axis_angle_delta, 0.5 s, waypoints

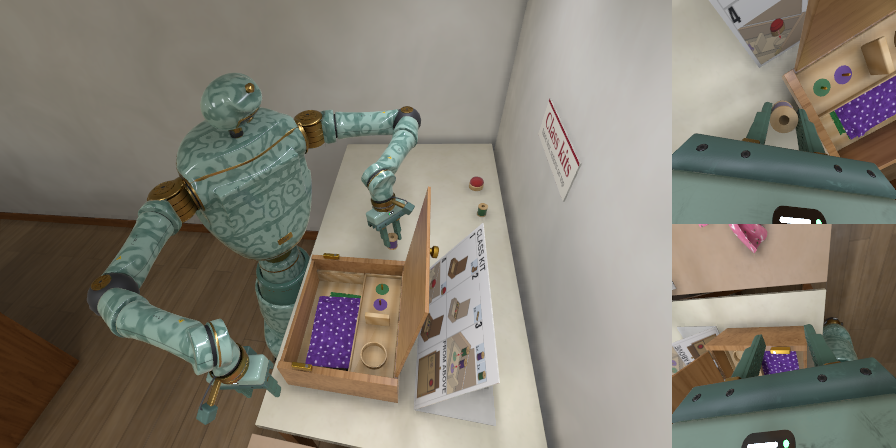R 594 -316 238, 11 10 -99, -69 -71 -15, 55. L 463 211 184, 24 -2 -97, -9 -100 0, 34. Base. Camera 952 -276 959, -61 37 -70, 63 76 -14

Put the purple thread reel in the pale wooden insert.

right position: 0.0 0.0 0.0
left position: 6.5 -12.0 -1.4; rotation: -0.06 -0.12 0.99 0.5; gripper: 2.4
base: 0.0 0.0 0.0
